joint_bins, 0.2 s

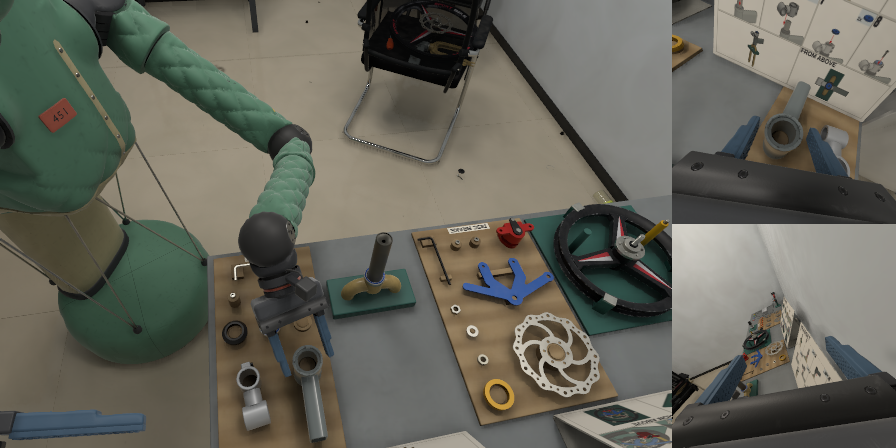R joints 141 -8 111 112 -64 -97 73, 699 -599 448, 91 33 -23, 30 -94 -16, 110. L joints 58 0 -60 98 -145 75 27, 751 -349 82, 48 -59 -66, -77 -63 0, 66. Torso joints 505. Base. Camera 816 -568 772, -10 58 -81, 97 23 5

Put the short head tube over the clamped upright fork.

128 128 128 128 128 128 128 255 125 129 125 125 125 123 127 153 128 128 128 128
